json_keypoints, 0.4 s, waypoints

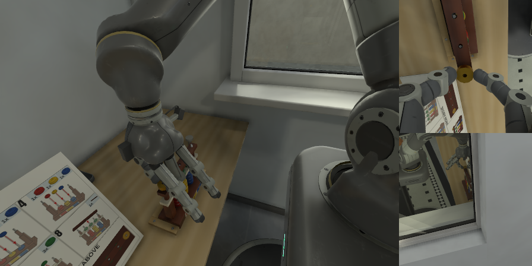R 424 23 176, 0 0 -100, -98 18 0, 24, tips 0 -25 176, 30 125 156, 0 22 178, -30 124 157. Base. Camera 216 230 511, 36 -72 -59, -91 -42 -5
{"arm": {"points": [423.9, 23.0, 295.7, 445.6, 19.1, 175.7, 402.4, 26.8, 175.7], "thumb": [0.0, -25.5, 176.2], "index": [30.3, 124.8, 156.5], "middle": [0.0, 21.8, 178.4], "ring": [-30.3, 124.1, 157.3]}, "base": [0.0, 0.0, 0.000]}

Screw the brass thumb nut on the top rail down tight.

{"arm": {"points": [424.2, 23.9, 295.1, 436.0, 19.1, 175.1, 412.4, 28.7, 175.1], "thumb": [0.0, -10.3, 170.8], "index": [30.3, 113.1, 165.9], "middle": [0.0, 0.7, 169.4], "ring": [-30.3, 112.1, 167.0]}, "base": [-0.1, 0.0, 0.000]}
